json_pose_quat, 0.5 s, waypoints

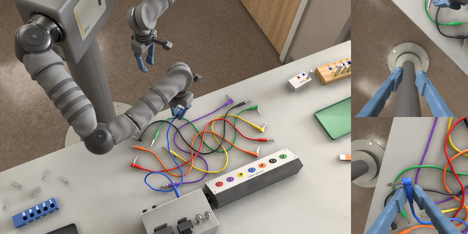R 487 -103 88, 0 0 -100, 97 -24 0, 11. L 316 -17 209, 0 0 -100, -17 -98 0, 26. Camera 767 -806 1411, -19 45 -87, 92 40 1
{"right": {"position": [0.487, -0.103, 0.088], "rotation": [0.001, 0.786, 0.618, -0.001], "gripper": 0.011}, "left": {"position": [0.316, -0.017, 0.209], "rotation": [0.000, -0.996, 0.087, -0.001], "gripper": 0.026}}

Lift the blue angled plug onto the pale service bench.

{"right": {"position": [0.516, -0.029, 0.041], "rotation": [0.001, 0.816, 0.578, 0.002], "gripper": 0.000}}
